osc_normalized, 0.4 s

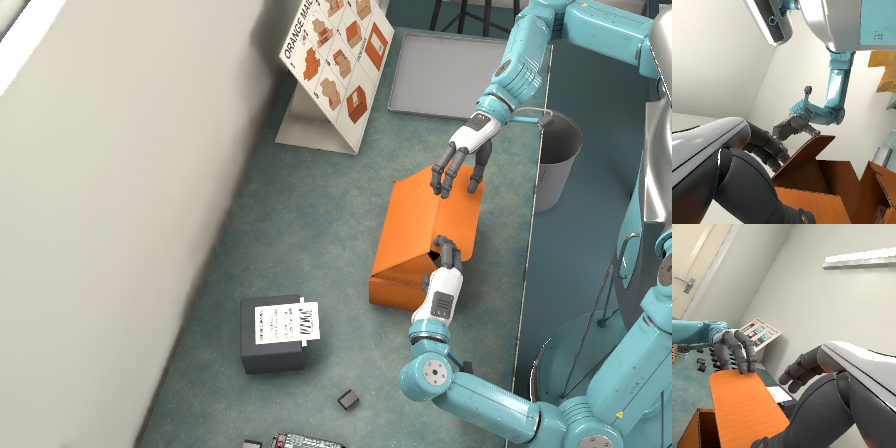R 477 62 1012, 12 56 -82, 57 64 52, 67, tips 15 6 124, 21 88 126, 4 88 125. L 492 200 968, 31 -84 -44, 26 52 -81, 57, tips 15 -11 125, 21 -83 126, 5 -82 125. Base. Camera 429 960 2114, 18 -57 -80, -97 -24 -5

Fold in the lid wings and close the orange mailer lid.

[-0.003, -0.001, -0.004, 0.000, 0.000, 0.000, -0.43, 0.000, 0.000, 0.000, 0.000, 0.000, 0.000, 0.000, 0.000, 0.000, 0.410, 0.326, 0.003, 0.635, 0.189, 0.036, -0.63, 0.000, 0.054, 0.000, 0.000, -0.061, 0.000, 0.000, -0.066, 0.000, 0.000, 0.000, 0.000]
